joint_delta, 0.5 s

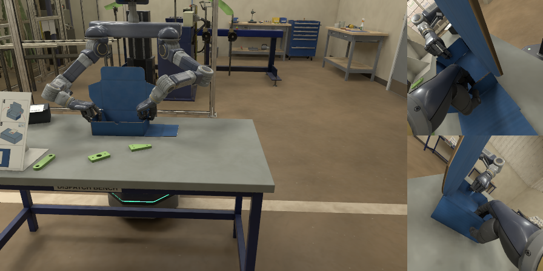R joints 40 54 -63 65 106 -80 -80, 523 -106 50, 1 40 -92, -1 92 40, 12, tips 15 36 122, 24 63 125, 6 63 125, -10 44 57, -22 42 51. L joints 42 69 -83 75 104 -80 -68, 477 132 39, -8 0 -100, 12 99 -1, 0, tips 18 -37 106, 19 -51 108, 6 -45 62, -11 -43 56, -22 -42 51. Torso joints 498. Base. Camera 1939 433 601, -92 -1 -40, -2 100 2

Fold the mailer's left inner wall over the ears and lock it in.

R485514470496458515526488t502507499i499494498m499493498r500500500l500500500 L495501501491503496496500t500487493i503511491r500500500l501500500 T498 B500500500
